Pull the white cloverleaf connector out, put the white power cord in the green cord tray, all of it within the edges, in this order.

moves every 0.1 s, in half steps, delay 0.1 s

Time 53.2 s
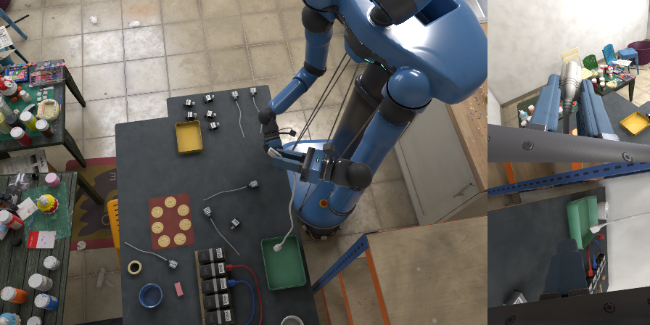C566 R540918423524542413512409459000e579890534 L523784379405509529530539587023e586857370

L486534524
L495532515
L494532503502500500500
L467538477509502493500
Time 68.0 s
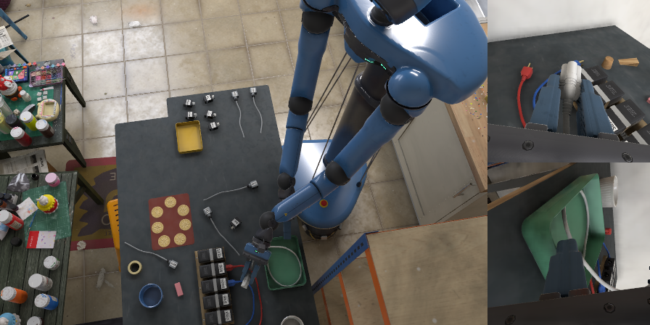C566 R547939358502542409501409458000e560883484 L505912311464532412408504539023e592882407

hold
L508502495502496502500
L519506488506488503500
L530510483511480507500
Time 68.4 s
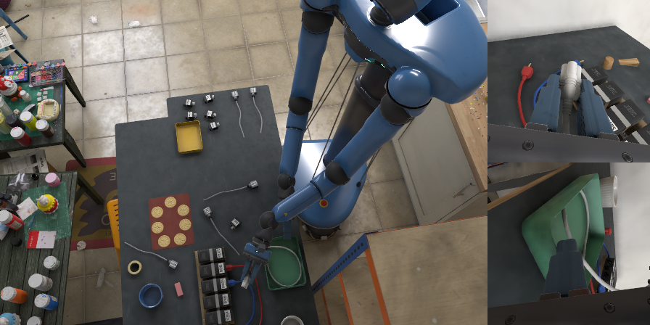C566 R547939358502542409501409458000e560883483 L506912311465532412408503538023e592882407

L540514480515474510500
L544516481515470512500
L545516483515470512500
L545516485513470513500
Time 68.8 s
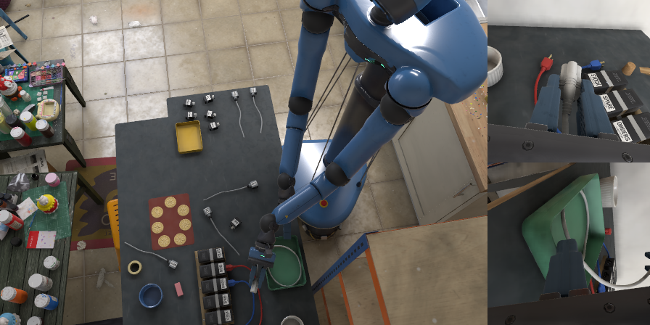C566 R547939358502542409501409458000e560883483 L514915308479539410402493520023e591882406

L545516487513468513500
L545518491513468511500
L544518493513468511500
L542518496513468511500
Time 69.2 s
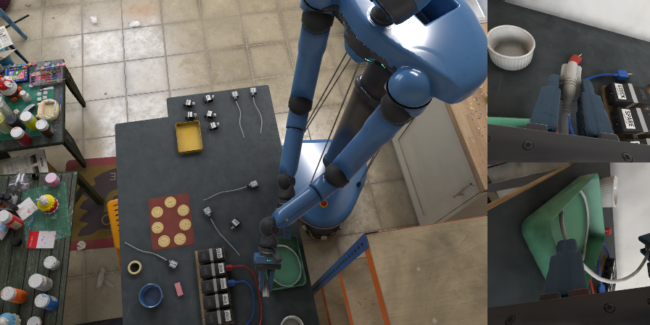C566 R547939358502542409501409458000e560883483 L524919305496547412402483496023e590881404

L540518500511468511500
L541518504511468509500
L539520506511466509500
L535520508509466509500
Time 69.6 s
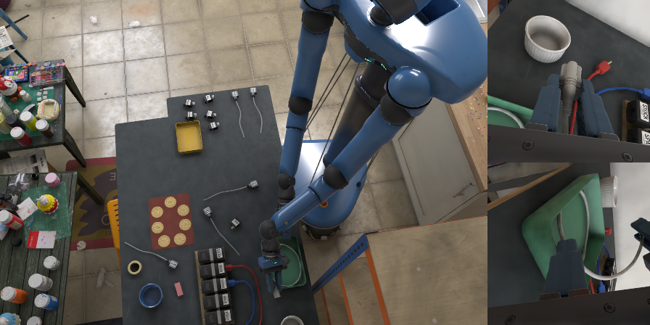C566 R547939358502542409501409458000e560883483 L533923305512555417407476470023e588879402

L533520513509466507500
L532522517509466507500
L528522519509466507500
L527524525508466503500
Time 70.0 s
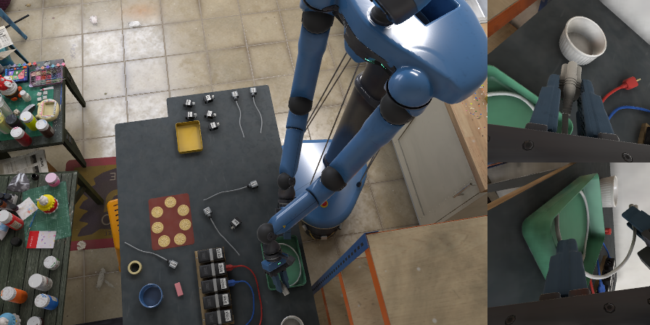C566 R547939358502542409501409458000e560883483 L541927308529562427420473446023e585877399

L523524530506466501500
L522526536506464501500
L522530540508464499500
L526540539510472499500
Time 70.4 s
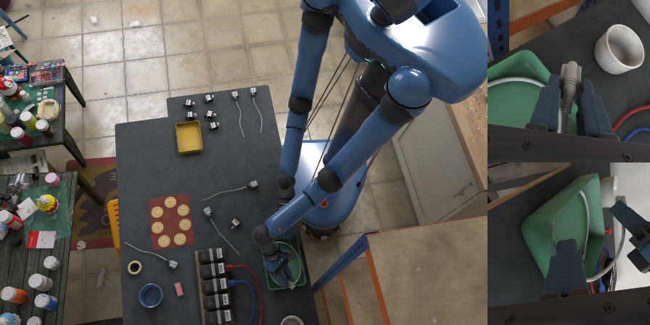C566 R547939358502542409501409458000e560883483 L546933314545566440438475426023e581873396

L530550533514482501500
L524548522514492503500
L517538512512498503500
L509524507506502503500
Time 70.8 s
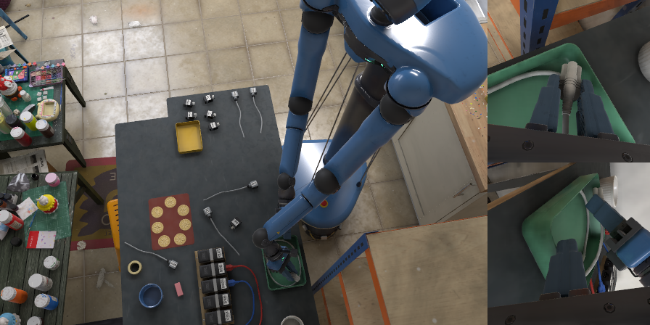C566 R547939358502542409501409458000e560883483 L552943322553571454450482415023e579871394

L502508502502502502500
hold
hold
L500500498500500500511
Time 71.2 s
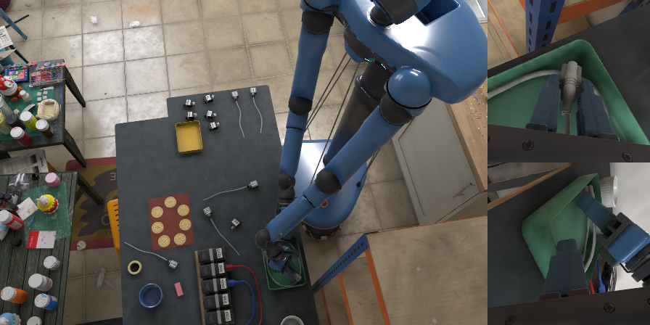C566 R547939358502542409501409458000e560883483 L553945323552573456450484415023e580872394

hold
hold
hold
hold
L500496500
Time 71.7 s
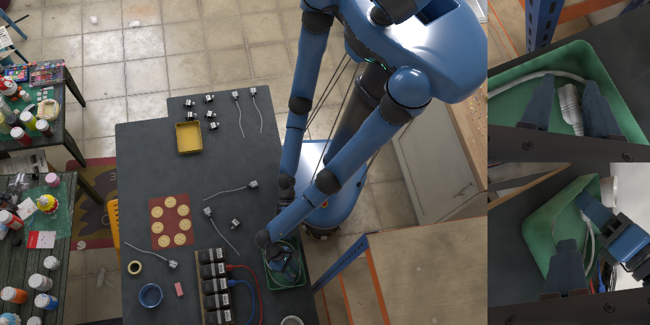C566 R547939358502542409501409458000e560883483 L553945322552573456450484415034e580871394

L500488500
L500474500
L500462500
R502500504 L496444502
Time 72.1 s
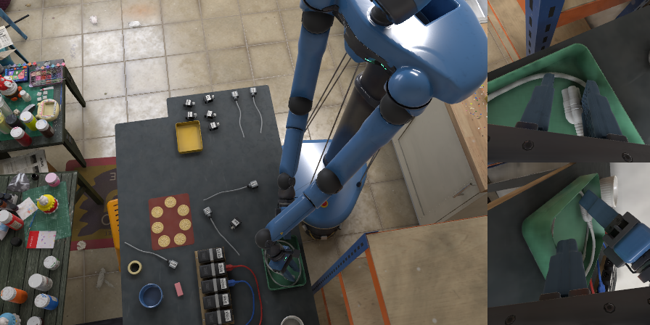C566 R547939358502542409501409458000e560883483 L553942322552573455450484415034e581873395

R501494506 L491424507
R500484520 L485410512
R498472540 L482408516
R499468564 L478412520
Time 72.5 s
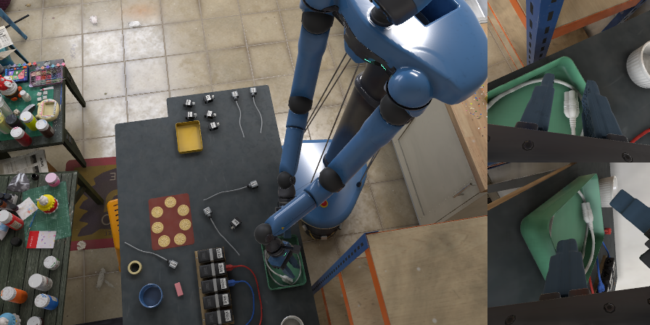C566 R547938360502542409501409458000e560885487 L551927324552573455450484415034e584876399

R498464581 L474418525
R497466589 L474430525
R497468587 L476444521
R497476571 L479460514
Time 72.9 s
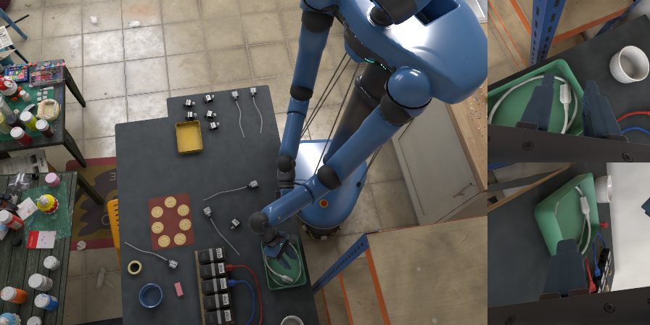C566 R546931376502543410501410457000e563890506 L546909329552573455450484415034e581875400

R499482550 L487474509
R501490528 L494486505
L498496502
hold
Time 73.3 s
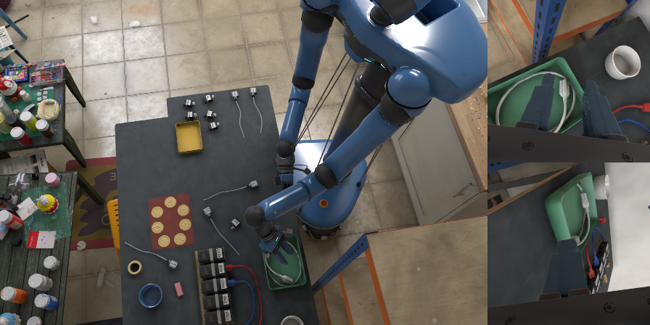C566 R546926388502542409501409458000e566892518 L543903331552573455450484415034e578873400

hold
R500498500
hold
hold
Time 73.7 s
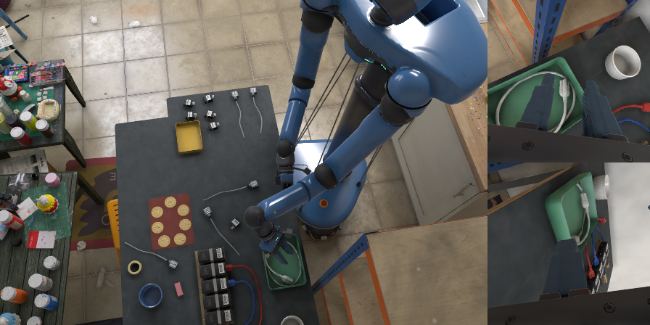C566 R546926388502542409501409458000e566892518 L543903331552573456450484415034e578873400

hold
hold
hold
hold
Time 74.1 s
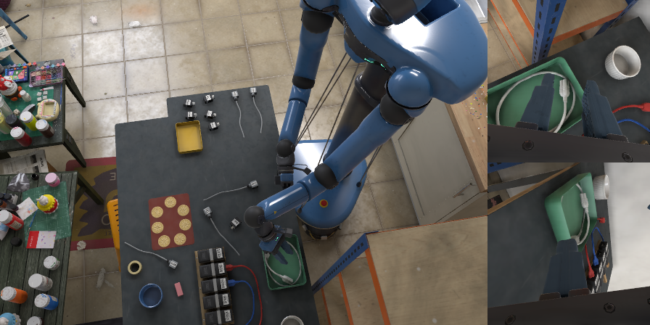C566 R546926388502542409501409458000e566892518 L543903331552573456450484415034e578873400

hold
hold
hold
hold
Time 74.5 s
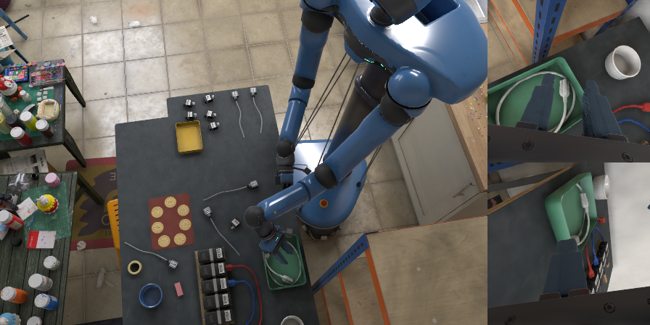C566 R546926388502542409501409458000e566892518 L543903331552573456450484415034e578873400

done
